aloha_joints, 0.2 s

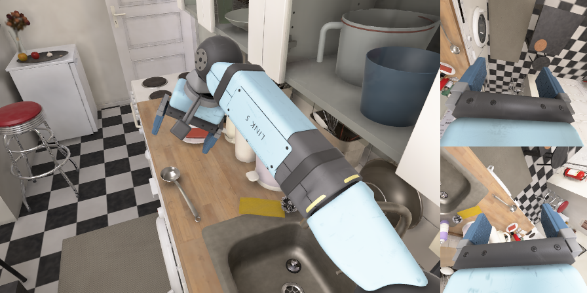R joints 29 128 0 104 -29 88 -143, 357 -492 531, 28 37 -88, 33 83 45, 94. L joints 152 2 -122 66 -25 99 -130, 511 -15 574, 0 0 -100, 0 100 0, 94. Torso joints 292. Camera -119 -410 846, 77 -25 -59, -34 -94 -4
[2.657, 0.032, -2.128, 1.149, -0.428, 1.731, -2.261, 1.00, 0.507, 2.241, -0.006, 1.810, -0.503, 1.544, -2.488, 1.00, 0.292]

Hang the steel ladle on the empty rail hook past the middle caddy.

[2.657, 0.032, -2.128, 1.147, -0.428, 1.732, -2.261, 1.00, 0.603, 2.192, -0.112, 1.837, -0.426, 1.392, -2.323, 1.00, 0.292]
